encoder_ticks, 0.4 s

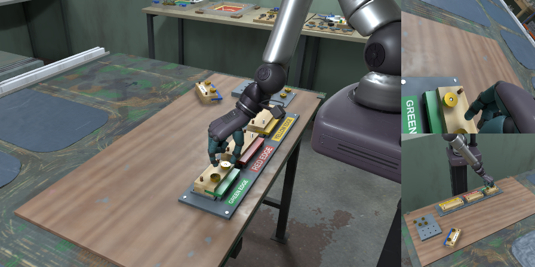R joints 28 58 42 135 2 -22 -68, 351 162 73, 0 0 -100, 53 85 0, 18, tips 15 23 124, 15 70 125, 6 43 74, -10 41 66, -22 39 60. Torso joints 779. Base. Camera -96 808 602, 55 -67 -50, -77 -64 1
2368,2704,2521,3583,2069,1796,1277,18,15,23,124,15,70,125,6,43,74,-10,41,66,-22,39,60,779,0,0,2048

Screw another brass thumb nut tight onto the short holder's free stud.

2410,2799,2620,3348,1787,2431,953,18,16,24,124,15,70,125,6,44,74,-10,41,66,-21,39,60,780,0,0,2048
